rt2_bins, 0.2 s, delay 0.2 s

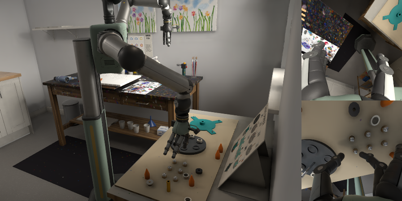R 404 -468 897, -3 -3 -100, -66 -75 4, 37, tips 0 -28 145, 23 102 129, 0 27 147, -23 102 129. L 426 387 1311, 0 0 -100, 0 -100 0, 126, tips 0 76 145, 23 -74 147, 0 -74 147, -23 -74 147. Base. Camera 267 -1434 1491, 0 94 -33, 100 -2 -5

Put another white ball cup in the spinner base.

0 129 99 117 128 127 152 178 128 128 128 128 128 128 128 128 128 128 128 128 128 128 128 128 128 128 0 128 128 128 128 128 128 128 128 128 128 128 128 128 128 128
